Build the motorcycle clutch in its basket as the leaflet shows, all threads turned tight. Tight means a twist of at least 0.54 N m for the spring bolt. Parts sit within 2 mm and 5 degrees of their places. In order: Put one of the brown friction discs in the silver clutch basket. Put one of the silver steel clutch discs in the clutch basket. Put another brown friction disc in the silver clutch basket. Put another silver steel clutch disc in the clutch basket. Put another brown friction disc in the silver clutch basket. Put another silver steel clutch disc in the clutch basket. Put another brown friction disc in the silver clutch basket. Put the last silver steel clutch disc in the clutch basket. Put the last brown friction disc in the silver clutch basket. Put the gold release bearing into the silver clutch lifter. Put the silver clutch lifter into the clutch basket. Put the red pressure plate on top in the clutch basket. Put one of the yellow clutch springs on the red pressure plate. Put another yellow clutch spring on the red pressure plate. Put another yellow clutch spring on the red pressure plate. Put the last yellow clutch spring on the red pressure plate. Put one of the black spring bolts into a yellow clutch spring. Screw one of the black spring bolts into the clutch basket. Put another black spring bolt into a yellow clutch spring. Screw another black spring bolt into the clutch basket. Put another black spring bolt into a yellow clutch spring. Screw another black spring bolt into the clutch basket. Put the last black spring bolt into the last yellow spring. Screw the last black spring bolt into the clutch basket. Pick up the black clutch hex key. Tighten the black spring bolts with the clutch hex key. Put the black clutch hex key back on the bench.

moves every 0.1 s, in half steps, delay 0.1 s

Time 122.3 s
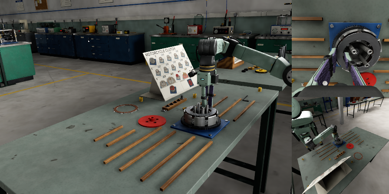C519 R564597506500600500438500421021e609546584

hold
hold
hold
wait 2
R500490500
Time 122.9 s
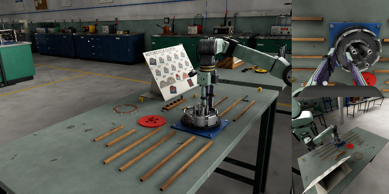C519 R564597506500600499438500421028e609546585

R500470500
R500456500
R500456500
R500468500
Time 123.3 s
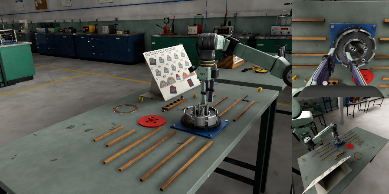C519 R564590507500600499438500421028e610544584

Re503486495
R500498500
hold
hold
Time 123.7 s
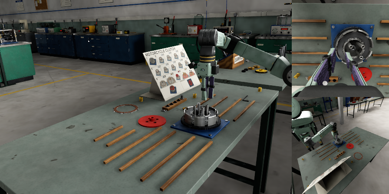C519 R564587507500600499438500421028e610541583

hold
B503502504
B511508517
B522517535
B531524550
B536528558
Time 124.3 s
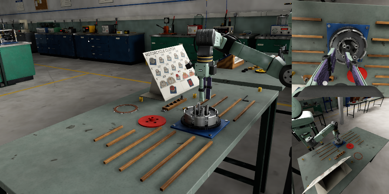C519 R559587501500600499442499418028e600541580

B535528557
B531525549
B523518537
B512509520
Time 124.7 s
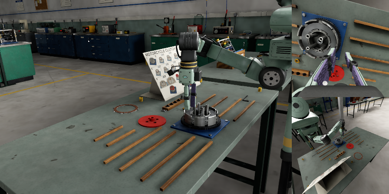C519 R539587479501600500457500410028e567541564

hold
hold
hold
hold
